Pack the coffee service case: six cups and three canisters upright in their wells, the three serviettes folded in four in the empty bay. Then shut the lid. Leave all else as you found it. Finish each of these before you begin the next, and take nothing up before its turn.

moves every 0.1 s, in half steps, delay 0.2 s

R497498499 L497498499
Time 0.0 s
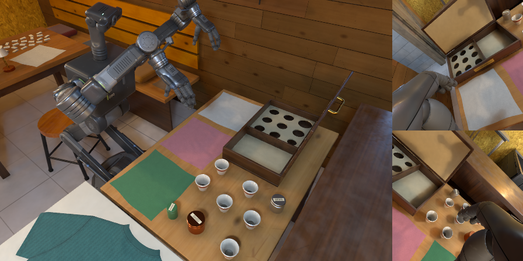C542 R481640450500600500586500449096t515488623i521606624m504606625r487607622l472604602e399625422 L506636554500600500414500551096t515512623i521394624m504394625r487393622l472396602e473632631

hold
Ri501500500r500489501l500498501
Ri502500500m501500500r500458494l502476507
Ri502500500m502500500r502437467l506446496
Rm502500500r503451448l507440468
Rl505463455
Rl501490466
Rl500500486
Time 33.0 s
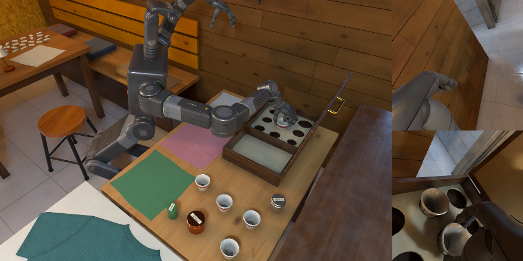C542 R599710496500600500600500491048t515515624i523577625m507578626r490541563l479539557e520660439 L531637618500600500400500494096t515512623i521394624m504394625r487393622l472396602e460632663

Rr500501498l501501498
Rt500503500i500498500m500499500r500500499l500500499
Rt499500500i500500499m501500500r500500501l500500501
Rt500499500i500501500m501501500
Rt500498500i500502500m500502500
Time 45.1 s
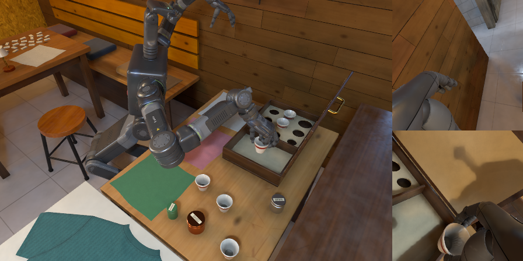C542 R561683439500600500596500472047t515516624i524578625m507578625r490541560l479541554e478654401 L531636618500600500400500494096t515512623i521394624m504394625r487393622l472396602e461632663

R554498587499488498500e577482545
R554498587499490498500e575482548
R552500584500490500500
R551500582502490499500
R547506575502488499500
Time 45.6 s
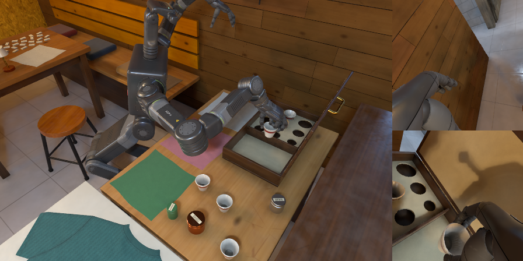C542 R573683460500600500598500480047t515516624i524578625m507578625r490541560l479541554e494650410 L531636618500600500400500494096t515512623i521394624m504394625r487393622l472396602e461632663

R542512568501488497500
R533528553
R524538540
R513548523500500500500
R506546513
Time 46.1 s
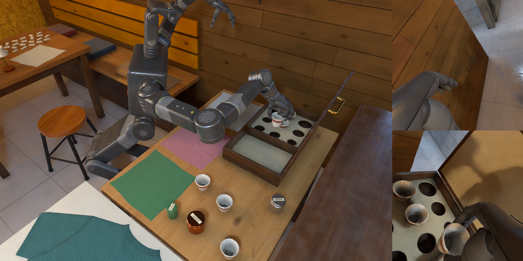C542 R585686478500600500599500488047t515516624i524578625m507578625r490541560l479541554e508650422 L531636618500600500400500494096t515512623i521394624m504394625r487393622l472396602e461632663

R501542502
R498532501
R497524499
R497518499
hold
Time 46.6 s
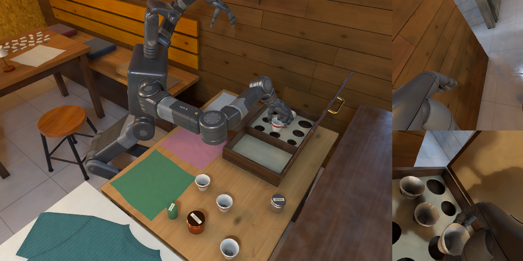C542 R587698482500600500599500488047t515516624i524578625m507578625r490541560l479541554e510655424 L531636618500600500400500494096t515512623i521394624m504394625r487393622l472396602e461632663

hold
hold
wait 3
R498498496
hold
hold
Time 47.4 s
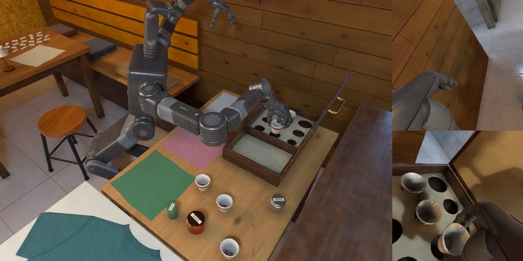C542 R587700481500600500599500488047t515516624i524578625m507578625r490541560l479541554e510655424 L531636618500600500400500494096t515512623i521394624m504394625r487393622l472396602e461632663

hold
R497506499
R496516500
R496526500
R497528499
R499528498
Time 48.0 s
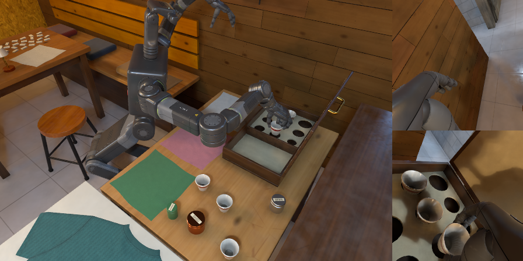C542 R587703481500600500599500488047t515516624i524578625m507578625r490541560l479541554e510657424 L531636618500600500400500494096t515512623i521394624m504394625r487393622l472396602e461632663

R499526498
R499520498
R497516499
hold
hold
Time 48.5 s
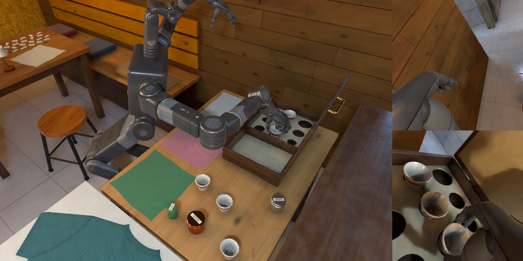C542 R587709481500600500599500488047t515516624i524578625m507578625r490541560l479541554e510659424 L531636618500600500400500494096t515512623i521394624m504394625r487393622l472396602e461632663

hold
Rt500504500i499497500m500499500r500501500
Rt500501500i500499500
Rt500499500i500501500m500501500r500499500
Rt500499500r500499500
Rt500498500i500502500m500502500
Rt500498500i500503500m500503500
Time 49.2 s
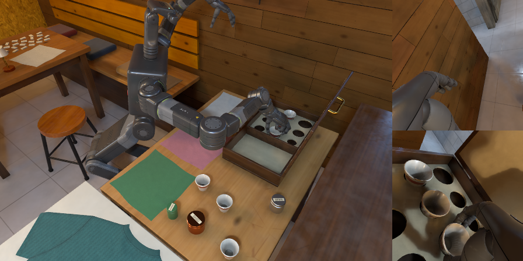C542 R587710481500600500599500488049t515514624i524579625m507579625r490541560l479541554e510660424 L531636618500600500400500494096t515512623i521394624m504394625r487393622l472396602e461632663

Rt500495500i500506500m500506500r500500501l500500501
Rt500491500i500509500m500509500r500500503l500499502
Rr500500504l501498503
Rr500500504l501498503
hold
Rr500500502l500500502
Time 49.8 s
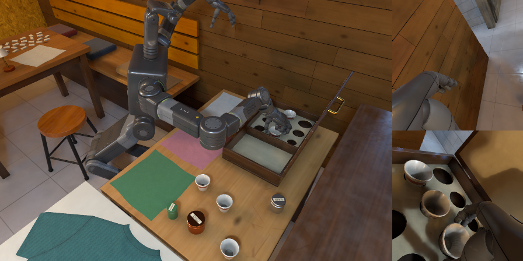C542 R587710481500600500599500488069t515505624i524589625m507589625r490540563l479539557e510660424 L531636618500600500400500494096t515512623i521394624m504394625r487393622l472396602e461632663

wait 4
R496498497l500500501
hold
R498496496
R499486498
R499474498
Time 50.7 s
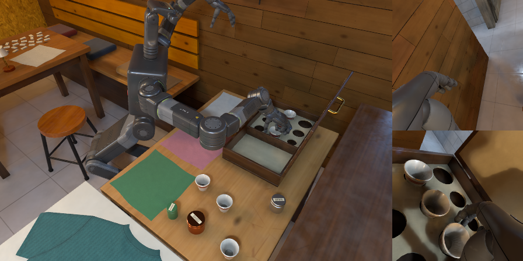C542 R587710481500600500599500488070t515504624i524589625m507589625r490540566l479539560e510660423 L531636618500600500400500494096t515512623i521394624m504394625r487393622l472396602e461632663

R497458499
R496444497
R496426497
R494416492
R484416472497502499500
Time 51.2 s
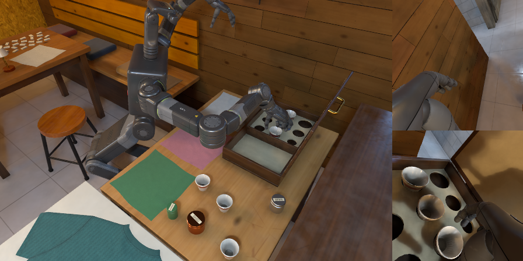C542 R587703481500600500599500488070t515504624i524589625m507589625r490540566l479539560e509657423 L531636618500600500400500494096t515512623i521394624m504394625r487393622l472396602e461632663

R472426447497506499500
R461450424500510500500e451480455
R454476411501514502500
R450492402501516502500
R450496402500514500500
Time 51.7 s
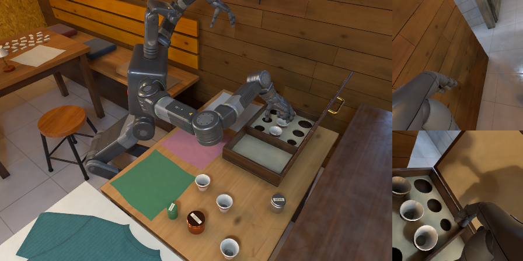C542 R582685472501600499599499485070t515504624i524589625m507589625r490540566l479539560e504650418 L531636618500600500400500494096t515512623i521394624m504394625r487393622l472396602e461632663

R450494402500514500500
R450494402500514500500
R451494404500514500500
R451496404500512500500
R451496404500512500500
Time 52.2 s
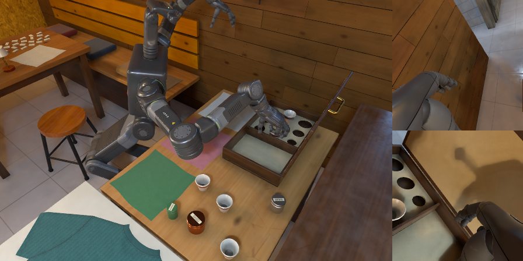C542 R570683447500600500596500472070t515504624i524589625m507589625r490540566l479539560e486652405 L531636618500600500400500494096t515512623i521394624m504394625r487393622l472396602e461632663

R450496402500514500500
R451494404498514501500
R452494406498514501500
R451496404500514500500
R451496404500512500500
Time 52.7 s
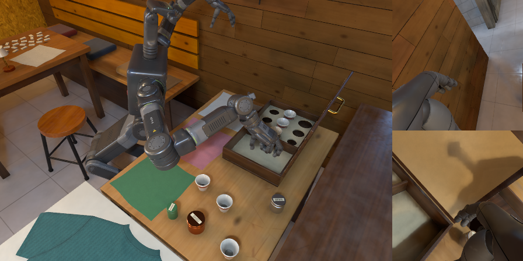C542 R557683420500600500592499460070t515504624i524589625m507589625r490540566l479539560e463656397 L531636618500600500400500494096t515512623i521394624m504394625r487393622l472396602e461632663

R451496404500512500500
R451494404500514500500
R451494404500514500500e452514497
R452494406498514501500e457516499
R451496404498514501500e462516500
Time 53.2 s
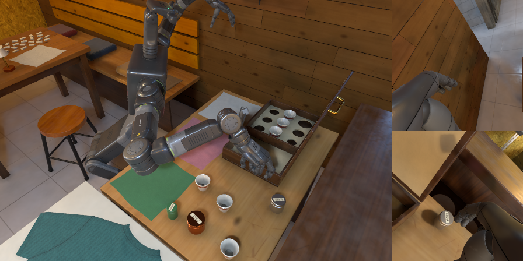C542 R546682398501600500587499451070t515504624i524589625m507589625r490540566l479539560e450658395 L531636618500600500400500494096t515512623i521394624m504394625r487393622l472396602e461632663

R452494406500514500500e465512501
R453496407500512500500
R454496409498512501500
R455498413498516501500
R462500421500516500500
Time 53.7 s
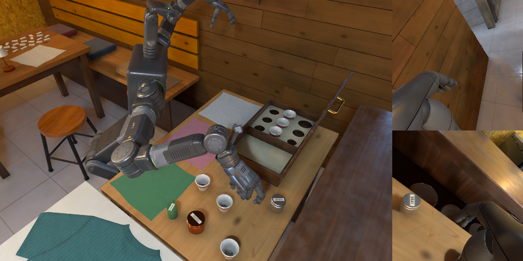C542 R532681371500600500580500440070t515504624i524589625m507589625r490540566l479539560e439662395 L531636617500600500400500494096t515512623i521394624m504394625r487393622l472396602e461632663

R467510432500512500500
R469518442
R474528455e485512501
R481534465
R489534477
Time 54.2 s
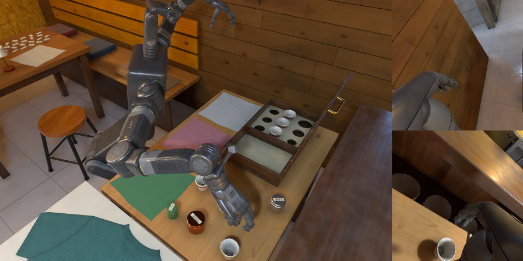C542 R524683354500600500574500433070t515504624i524589625m507589625r490540566l479539560e437662396 L531636617500600500400500494096t515512623i521394624m504394625r487393622l472396602e461632663

R490532485
R494522492
R496516495
R497508499
R500502500
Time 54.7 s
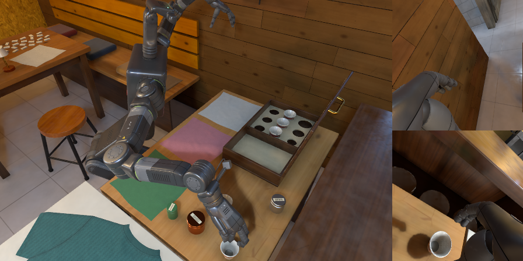C542 R520692347500600500574500433070t515504624i524589625m507589625r490540566l479539560e434664396 L531636617500600500400500494096t515512623i521394624m504394625r487393622l472396602e460632663

hold
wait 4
R503496505
hold
hold
hold
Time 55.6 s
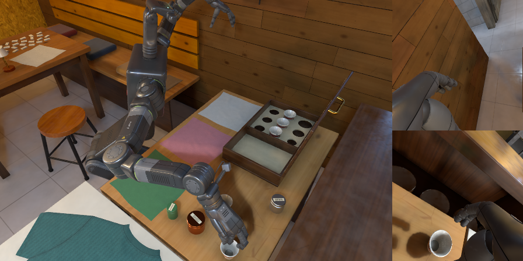C542 R520693347500600500574500433070t515504624i524589625m507589625r490540566l479539560e434664396 L531636617500600500400500494096t515512623i521394624m504394625r487393622l472396602e460632663

R502506499
R503516496
R504528494
R505534493
R505542493500502500500
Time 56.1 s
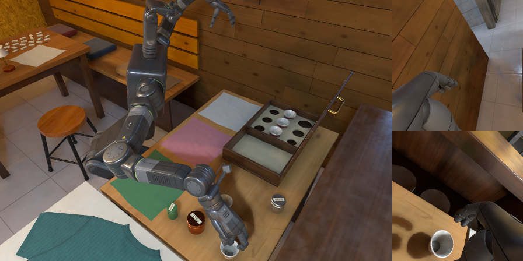C542 R521695346500600500574500433070t515504624i524589625m507589625r490540566l479539560e434664396 L531636617500600500400500494096t515512623i521394624m504394625r487393622l472396602e460632663

R504546494
R503544496
R501538497e498508501
R500532500
R501526502
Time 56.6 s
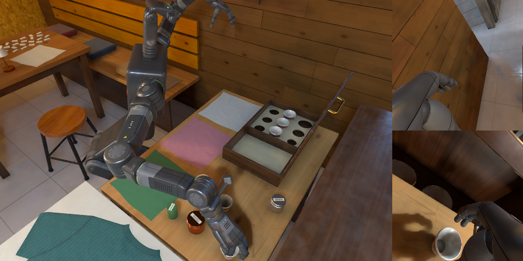C542 R522707344500600500574500432070t515504624i524589625m507589625r490540566l479539560e434663396 L531636617500600500400500494096t515512623i521394624m504394625r487393622l472396602e460632663

R501518502
R499514503
hold
hold
hold
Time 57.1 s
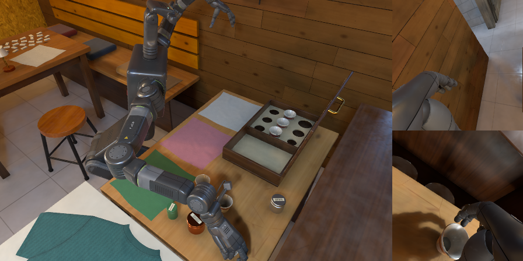C542 R522713344500600500574500432070t515504624i524589625m507589625r490540566l479539560e433664396 L531636617500600500400500494096t515512623i521394624m504394625r487393622l472396602e461632663

Rt500503500i500497500m500497500
Rt500509500i500492500m500492500
R501498502t500502500i500499500m500499500
Rt500506500i499498500m500497500r500500499l500501498
Rt500501500i500498500m500498500r500500501l500501500
Rt500504500i500495500m500495500
Rt500504500i500495500m500495500
